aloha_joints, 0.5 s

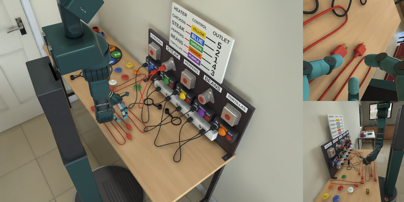R joints -78 2 85 -42 -99 -156, 225 147 78, 9 -78 -62, -83 -41 38, 40, tips 0 -28 153, 25 14 152, -24 14 152. Torso joints 804. Base. Camera -110 -804 1308, 33 59 -73, 88 -48 1
[-1.357, 0.030, 1.484, -0.737, -1.727, -2.730, 0.27, 0.000, -0.028, 0.153, 0.025, 0.014, 0.152, -0.024, 0.014, 0.152, 0.804, 0.000, 0.000, 0.000]

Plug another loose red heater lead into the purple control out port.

[-1.351, 0.028, 1.407, -0.755, -1.669, -2.763, 0.27, 0.000, -0.027, 0.153, 0.024, 0.015, 0.152, -0.024, 0.014, 0.152, 0.804, 0.000, 0.000, 0.000]
